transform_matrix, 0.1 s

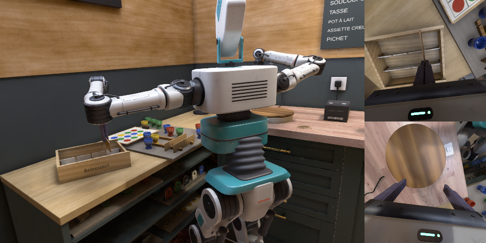R 338 -384 213, 0 0 -100, 0 100 0, 128. L 314 524 119, 0 0 -100, 9 -100 0, 2. Base. Camera -813 595 457, 90 -37 -25, -39 -92 -5
right matrix: -1.000 0.000 0.000 0.338 0.000 1.000 -0.001 -0.384 0.000 -0.001 -1.000 0.213; gripper: 0.128
left matrix: 0.996 0.092 0.000 0.314 0.092 -0.996 -0.004 0.524 0.000 0.004 -1.000 0.119; gripper: 0.002
base: 0.000 0.000 0.000

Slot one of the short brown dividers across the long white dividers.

left matrix: 0.996 0.092 0.000 0.314 0.092 -0.996 -0.004 0.523 0.000 0.004 -1.000 0.116; gripper: 0.000
